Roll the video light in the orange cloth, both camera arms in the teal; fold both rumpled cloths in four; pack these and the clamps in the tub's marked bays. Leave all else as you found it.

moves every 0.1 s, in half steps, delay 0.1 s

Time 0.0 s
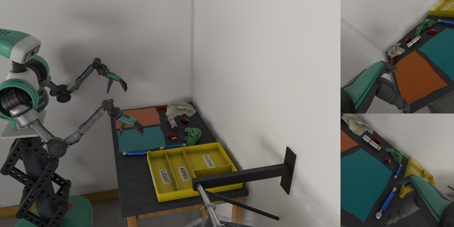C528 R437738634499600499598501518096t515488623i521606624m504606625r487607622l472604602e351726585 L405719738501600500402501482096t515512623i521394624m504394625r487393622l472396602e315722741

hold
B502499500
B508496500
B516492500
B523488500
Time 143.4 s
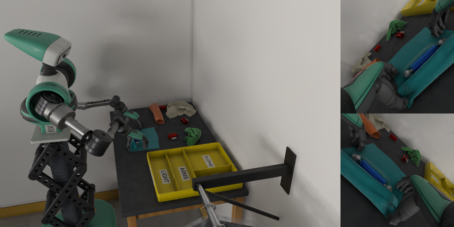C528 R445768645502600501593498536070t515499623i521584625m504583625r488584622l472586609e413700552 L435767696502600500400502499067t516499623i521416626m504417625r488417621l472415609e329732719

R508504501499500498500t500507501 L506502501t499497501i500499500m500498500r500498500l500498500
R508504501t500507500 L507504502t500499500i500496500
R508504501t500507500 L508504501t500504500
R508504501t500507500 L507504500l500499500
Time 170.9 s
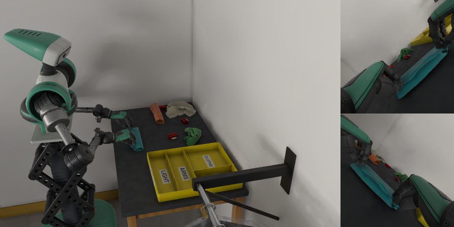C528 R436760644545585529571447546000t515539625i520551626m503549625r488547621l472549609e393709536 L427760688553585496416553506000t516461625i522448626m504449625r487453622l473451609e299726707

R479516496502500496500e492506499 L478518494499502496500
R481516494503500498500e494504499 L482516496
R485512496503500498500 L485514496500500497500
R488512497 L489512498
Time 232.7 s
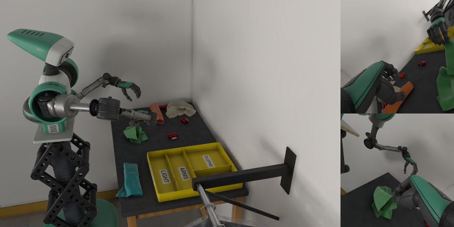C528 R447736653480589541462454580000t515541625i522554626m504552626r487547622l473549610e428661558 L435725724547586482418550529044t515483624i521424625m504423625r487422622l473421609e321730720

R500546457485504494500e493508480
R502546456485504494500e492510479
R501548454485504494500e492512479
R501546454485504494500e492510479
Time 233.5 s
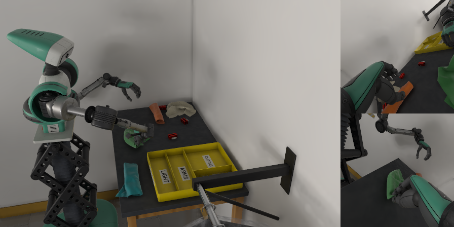C528 R448755634490597523464475590000t515541625i522554626m504552626r487547622l473549609e424667549 L435725724547586482418550529044t515483624i521424625m504423625r487422622l473421609e321730720

R499532468489502496500
R500520477492502496500
R502512489
hold
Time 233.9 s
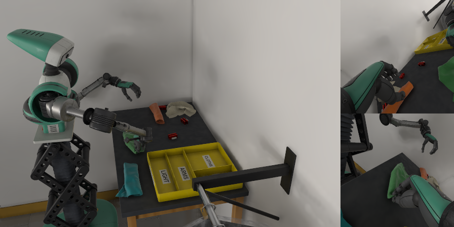C528 R448761628494598517465482592000t515541625i522554626m504552626r487547622l473549609e423668547 L435725724547586482418550529044t515483624i521424625m504423625r487422622l473421609e321730720

R500500500
hold
hold
R505486506504500502500
R511472514507502502500
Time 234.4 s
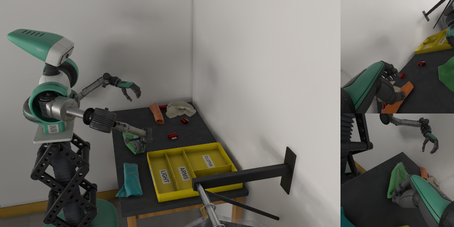C528 R449762628494598517465482592000t515541625i522554626m504552626r487547622l473549609e423668547 L435725724547586482418550529044t515483624i521424625m504423625r487422622l473421609e321730720

R518458524511502504500
R522450529514502505500
R524446532515502506500
R524446532514504505500
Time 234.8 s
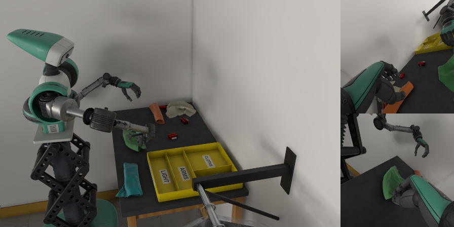C528 R452754632491597523466475591000t515541625i522554626m504552626r487547622l473549609e423668547 L435725724547586482418550529044t515483624i521424625m504423625r487422622l473421609e321730720

R525448534514504505500
R525448534515504506500
R525448534516504505500
R525448534515504504500
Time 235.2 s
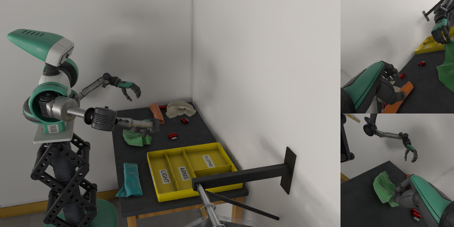C528 R457743639488594533470465589000t515541625i522554626m504552626r487547622l473549609e424668549 L435725724547586482418550529044t515483624i521424625m504423625r487422622l473421609e321730720

R525448534515504504500
R526450535515506504500
R528450534515506504500
R526450535515506504500
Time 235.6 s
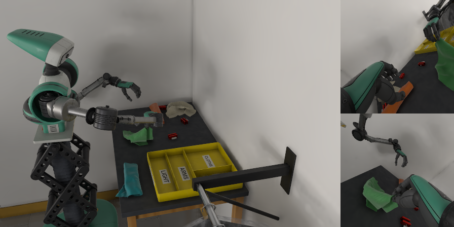C528 R462731648487589545474454585000t515541625i522554626m504552626r487547622l473549609e425668551 L435725724547586482418550529044t515483624i521424625m504423625r487422622l473421609e321730720

R526452535514506505500
R526452535515506506500
R525456534514506505500
R524460529512506503500
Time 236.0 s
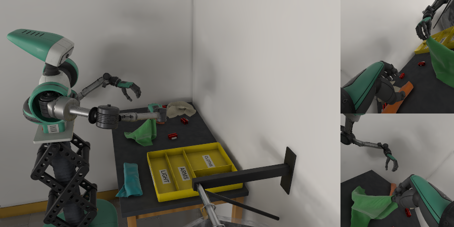C528 R467722654486584553479446581000t515541625i522554626m504552626r487547622l473549610e426669555 L435725724547586482418550529044t515483624i521424625m504423625r487422622l473421609e321730720

R521468524511504502500
R513476518508504501500
R507486510
hold
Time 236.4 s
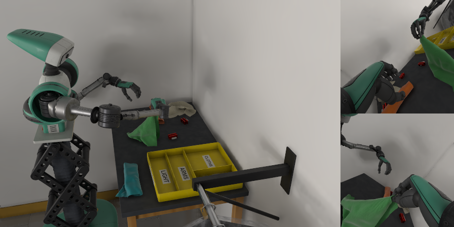C528 R471715660486579560483439577000t515541625i522554626m504552626r487547622l473549609e428670558 L435725724547586482418550529044t515483624i521424625m504423625r487422622l473421609e321730720

hold
hold
hold
hold
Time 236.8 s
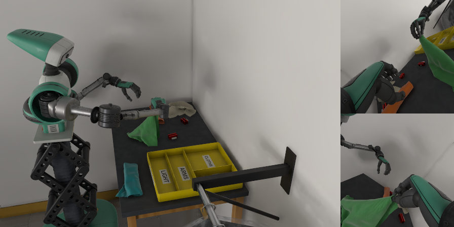C528 R472715660486579560483439577000t515541625i522554626m504552626r487547622l473549610e428670559 L435725724547586482418550529044t515483624i521424625m504423625r487422622l473421609e321730720

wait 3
R502490509503500500500
R504478519506500501500
R506468528507500502500
R510462533510500503500
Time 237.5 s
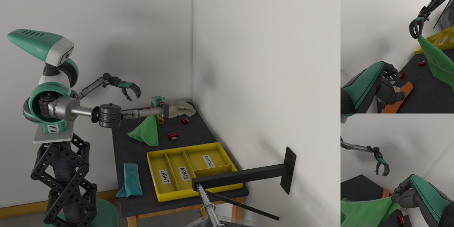C528 R472712662486578562483437576000t515541625i522554626m504552626r487547622l473549609e428670560 L435725724547586482418550529044t515483624i521424625m504423625r487422622l473421609e321730720

R509458536510500503500
R508458537510500503500
R506458538510500500500e507492530
R506460538511500502500e507492532
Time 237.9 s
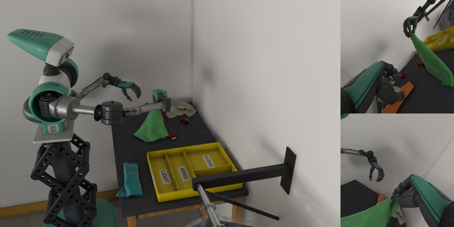C528 R474704670484573566484432571000t515541625i522554626m504552626r487547622l473549609e429669565 L435725724547586482418550529044t515483624i521424625m504423625r487422622l473421609e321730720

R507460540511500502500
R506464538510500503500
R504470532507500502500
R504480522506502501500
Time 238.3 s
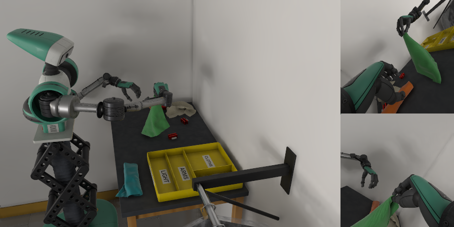C528 R475696678483568571485427566000t515541625i522554626m504552626r487547622l473549610e431668571 L435725724547586482418550529044t515483624i521424625m504423625r487422622l473421609e321730720

R501488512
hold
hold
hold
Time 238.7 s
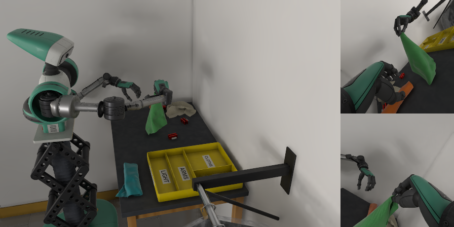C528 R475694680484567573485426565000t515541625i522554626m504552626r487547622l473549609e431668574 L435725724547586482418550529044t515483624i521424625m504423625r487422622l473421609e321730720

hold
hold
hold
hold
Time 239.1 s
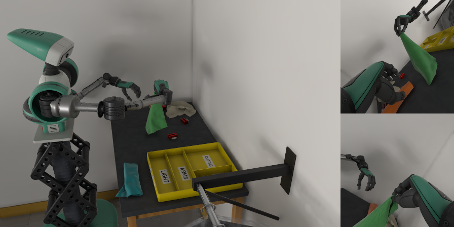C528 R475694680484567573485426565000t515541625i522554626m504552626r487547622l473549610e431668573 L435725724547586482418550529044t515483624i521424625m504423625r487422622l473421609e321730720

hold
hold
hold
hold
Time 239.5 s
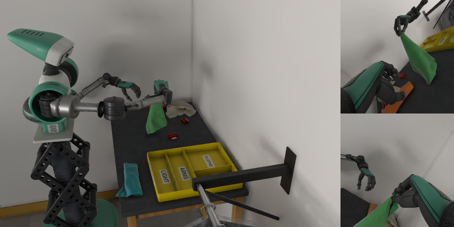C528 R475694680484567573485426565000t515541625i522554626m504552626r487547622l473549609e431668573 L435725724547586482418550529044t515483624i521424625m504423625r487422622l473421609e321730720

hold
hold
hold
hold
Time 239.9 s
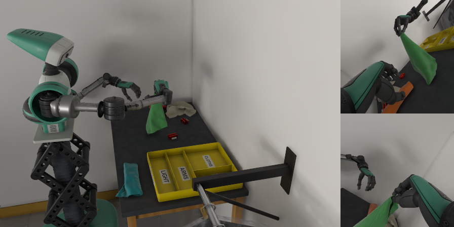C528 R475694680484567573485426565000t515541625i522554626m504552626r487547622l473549609e431668573 L435725724547586482418550529044t515483624i521424625m504423625r487422622l473421609e321730720

hold
hold
hold
hold
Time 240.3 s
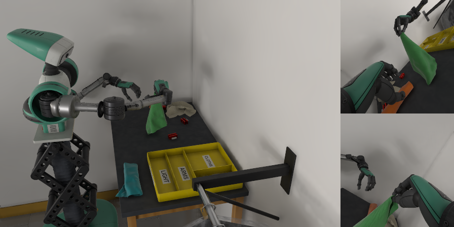C528 R475694680484567573485426565000t515541625i522554626m504552626r487547622l473549609e431668573 L435725724547586482418550529044t515483624i521424625m504423625r487422622l473421609e321730720

hold
hold
hold
hold
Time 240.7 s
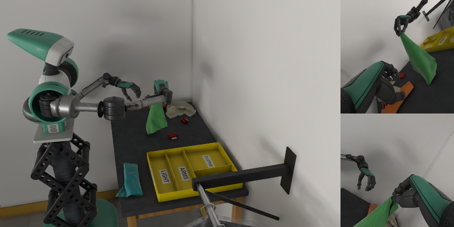C528 R475694680484567573485426565000t515541625i522554626m504552626r487547622l473549610e431668573 L435725724547586482418550529044t515483624i521424625m504423625r487422622l473421609e321730720

R496486501500506500500
R488472501501514502500
R481456502503524500500
R477452502503528500500
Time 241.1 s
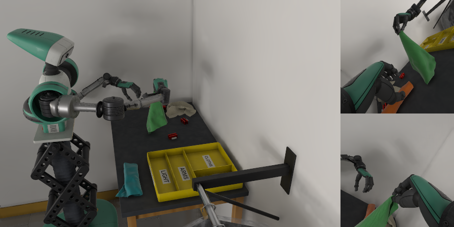C528 R474690680488566574490425566000t515541625i522554626m504552626r487547622l473549609e430667570 L435725724547586482418550529044t515483624i521424625m504423625r487422622l473421609e321730720

R475452504504530499500
R475458504503532500500
R474470505503532500500
R474480505502532499500
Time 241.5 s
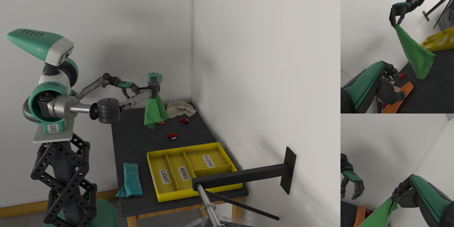C528 R470681681504565576504424565000t515541625i522554626m504552626r487547622l473549609e428663558 L435725724547586482418550529044t515483624i521424625m504423625r487422622l473421609e321730720

R472492503500530500500
R472492503500530500500
R474494505498530501500
R472494506498532501500
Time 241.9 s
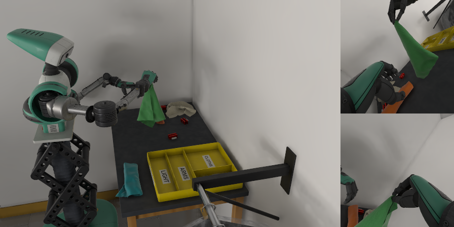C528 R465679682520565574518424562000t515541625i522554626m504552626r487547622l473549610e425663552 L435725724547586482418550529044t515483624i521424625m504423625r487422622l473421609e321730720

R472494506498532501500
R471496504497532500500
R472494503497532500500
R472496503497532500500
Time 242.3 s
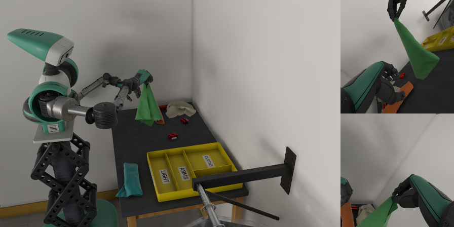C528 R460678682536566566532425558000t515541625i522554626m504552626r487547622l473549609e425665551 L435725724547586482418550529044t515483624i521424625m504423625r487422622l473421609e321730720

R472496506500530500500
R472498506500530500500e512498533
R472498506498532501500
R472498506497532500500
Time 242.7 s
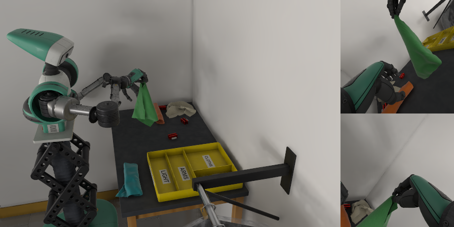C528 R455678683549566557544425550000t515541625i522554626m504552626r487547622l473549610e427666556 L435725724547586482418550529044t515483624i521424625m504423625r487422622l473421609e321730720

R472500506497532502500
R474500505497532502500
R475498504498532504500
R475498506498532504500e508492574
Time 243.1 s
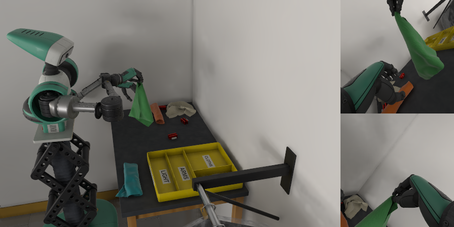C528 R449678683559568544555426540000t515541625i522554626m504552626r487547622l473549609e430665567 L435725724547586482418550529044t515483624i521424625m504423625r487422622l473421609e321730719

R475500506496532505500e507490572
R475500506496532505500e502492576
R474502505496532505500e498498577
R474500505498530504500e494496575
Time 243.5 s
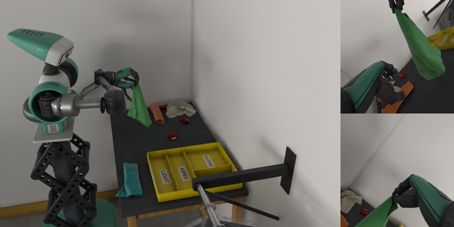C528 R444678684564571530565429528000t515541625i522554626m504552626r487547622l473549609e431664582 L435725724547586482418550529044t515483624i521424625m504423625r487422622l473421609e321730719

R475502504498530504500
R476502505496530505500e485484574
R476502508495530506500e475416574
R478504507496532505500e457356570
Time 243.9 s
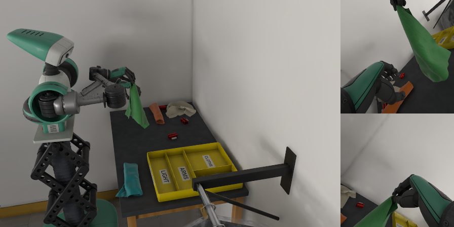C528 R439679685566574515572432514000t515541625i522554626m504552626r487547622l473549609e430663596 L435725724547586482418550529044t515483624i521424625m504423625r487422622l473421609e321730720

R480506503499534506500e444358565
R480506500499532508500e440396560
R482510499499528508500e447434552
R486510501500526507500e454456545
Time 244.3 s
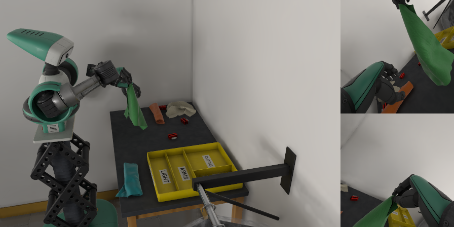C528 R435680685565576500576435499000t515542625i522554626m504552626r487547622l473549609e420638610 L435725724547586482418550529044t515483624i521424625m504423625r487422622l473421609e321730720

R488514501500522507500e464474535
R491508502499516506500e472484529
R496504501500508503500e485490514
hold
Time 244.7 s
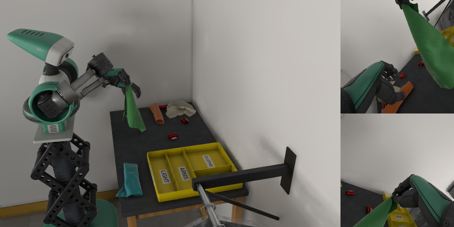C528 R432682685562578491577438488000t515542625i522554626m504552626r487547622l473549609e412632617 L435725724547586482418550529044t515483624i521424625m504423625r487422622l473421609e321730720

R499500498
hold
hold
hold
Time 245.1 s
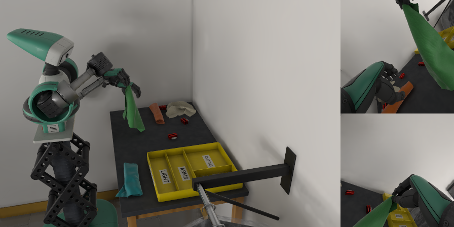C528 R432683685561579491578438488000t515542625i522554626m504552626r487547622l473549609e411631618 L435725724547586482418550529044t515483624i521424625m504423625r487422622l473421609e321730720

hold
hold
hold
hold
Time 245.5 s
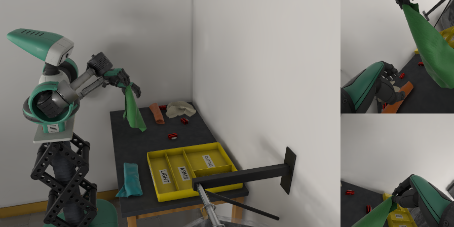C528 R432683685561579491578438488000t515542625i522554626m504552626r487547622l473549609e411631618 L435725724547586482418550529044t515483624i521424625m504423625r487422622l473421609e321730720

hold
hold
hold
hold
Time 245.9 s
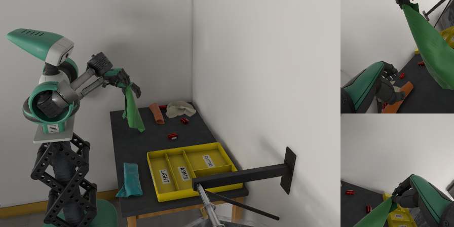C528 R432683685561579491578438488000t515542625i522554626m504552626r487547622l473549609e411631618 L435725724547586482418550529044t515483624i521424625m504423625r487422622l473421609e321730720

hold
hold
hold
hold
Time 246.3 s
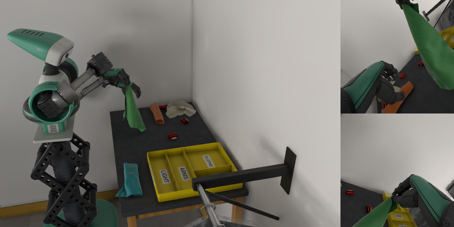C528 R432683685561579491578438488000t515542625i522554626m504552626r487547622l473549609e411631618 L435725724547586482418550529044t515483624i521424625m504423625r487422622l473421609e321730720

hold
hold
hold
hold
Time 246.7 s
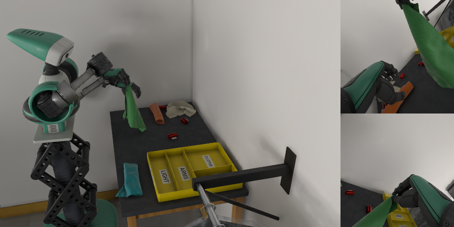C528 R432683685561579491578438488000t515542625i522554626m504552626r487547622l473549609e411631618 L435725724547586482418550529044t515483624i521424625m504423625r487422622l473421609e321730720

hold
hold
hold
hold
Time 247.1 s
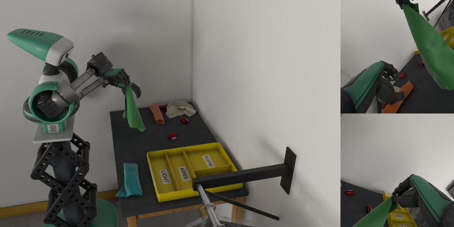C528 R432683685561579491578438488000t515542625i522554626m504552626r487547622l473549609e411631618 L435725724547586482418550529044t515483624i521424625m504423625r487422622l473421609e321730720

hold
hold
hold
hold
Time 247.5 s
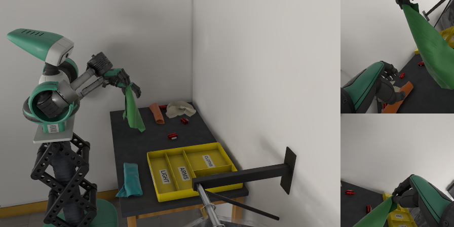C528 R432683685561579491578438488000t515542625i522554626m504552626r487547622l473549609e411631618 L435725724547586482418550529044t515483624i521424625m504423625r487422622l473421609e321730720

hold
hold
hold
R500502500
R505512504500500503500
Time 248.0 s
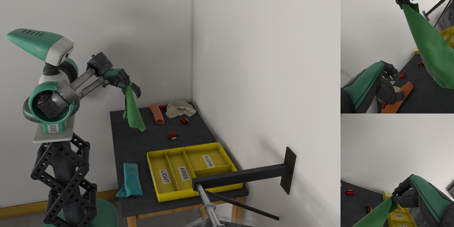C528 R432683685561579491578438488000t515542625i522554626m504552626r487547622l473549609e411631618 L435725724547586482418550529044t515483624i521424625m504423625r487422622l473421609e321730720

R512526506e514528505
R519540508499500506500e524548505
R522550509500500507500e525554504
R526554508500500507500e524558502
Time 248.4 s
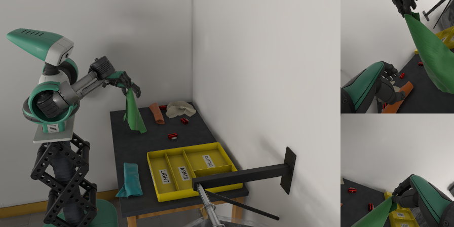C528 R434687686560580491579440488000t515542625i522554626m504552626r487547622l473549609e414636619 L435725724547586482418550529044t515483624i521424625m504423625r487422622l473421609e321730719

R525554506502500506500e523556498
R526552505502500506500e522558496
R526550505502500506500e520554493
R530552503500496507500e520564487
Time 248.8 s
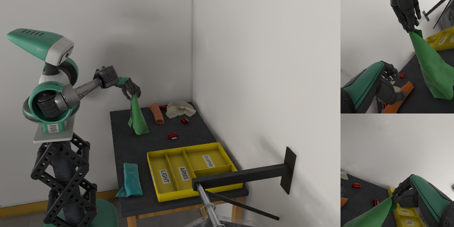C528 R439698688556583491582444487000t515542625i522554626m504552626r487547622l473549609e419647618 L435725724547586482418550529044t515483624i521424625m504423625r487422622l473421609e321730719

R531552502500494507500e523568480
R534552499502494509500e522570473
R533550498502492509500e518566471
R534550495502492509500e516562468
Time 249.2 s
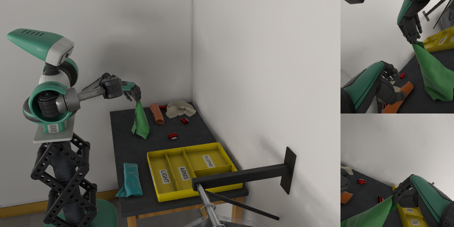C528 R446711688550586493586449490000t515542625i522554626m504552626r487547622l473549609e423661615 L435725724547586482418550529044t515483624i521424625m504423625r487422622l473421609e321730720

R532548493502492509500e513556468
R533546490502492509500e512548463
R533544488500490507500e510546463
R531540482500486507500
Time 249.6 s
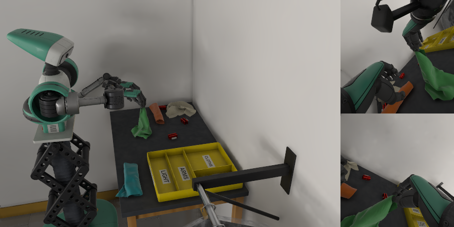C528 R452719687546589496589454494000t515542625i522554626m504552626r487547622l473549609e426672608 L435726724547586482418550529044t515483624i521424625m504423625r487422622l473421609e321730719

R531540474500482507500
R530538467500480507500
R530536463500478507500
R528532461500480507500
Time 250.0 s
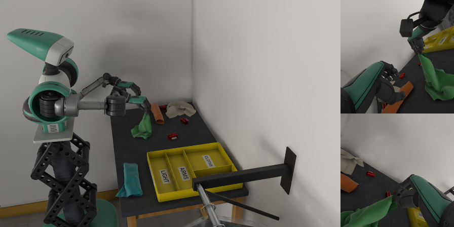C528 R459729681541591501591459506000t515542625i522554626m504552626r487547622l473549609e428677598 L435725724547586482418550529044t515483624i521424625m504423625r487422622l473421609e321730719

R526528461501482504500
R522522466501486504500e506494451
R516516475501490504500
R509508486
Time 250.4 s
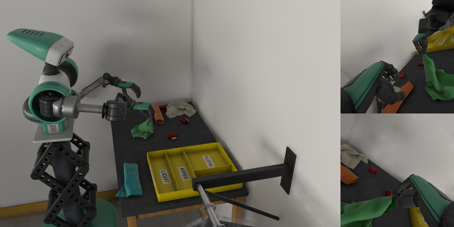C528 R464734674537593506591462517000t515542625i522554626m504552626r487547622l473549609e430677585 L435725724547586482418550529044t515483624i521424625m504423625r487422622l473421609e321730719

hold
hold
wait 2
B500499500
B500491500
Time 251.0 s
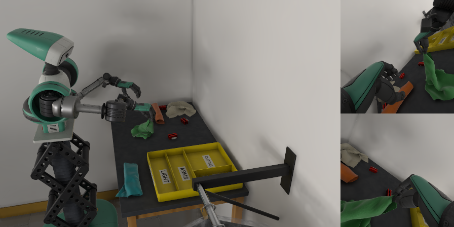C528 R465735673536593507591463518000t515542625i522554626m504552626r487547622l473549609e430676583 L435725724547586482418550529044t515483624i521424625m504423625r487422622l473421609e321730719

R500498500 B500478500
B500465500
B500460500
B500464500
